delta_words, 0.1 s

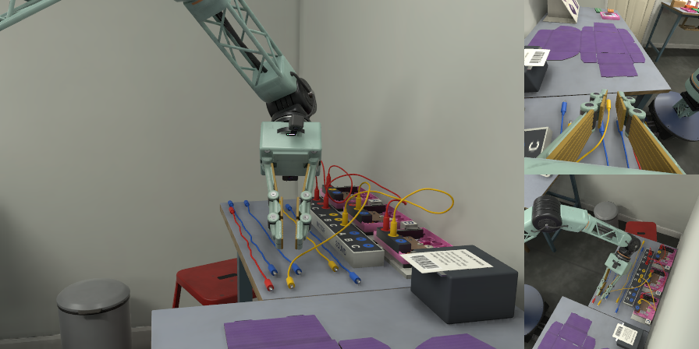R 46 303 906, -5 60 -80, -100 -1 5, 21. Base. Camera 385, 0 21 98, 100 0 0

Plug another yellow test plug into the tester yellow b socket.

R right 1 down 17 near 16 tipnear 6 ccw 7 B500500500
